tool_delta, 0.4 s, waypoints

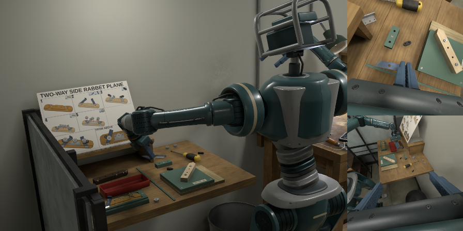R 450 259 1781, -79 58 -22, -36 -14 92, 110. L -127 617 1533, 43 86 28, 61 -5 -79, 3. Base. Camera 714, -1 27 96, 100 5 0

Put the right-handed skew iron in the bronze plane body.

L476516482502482442497 B500500500
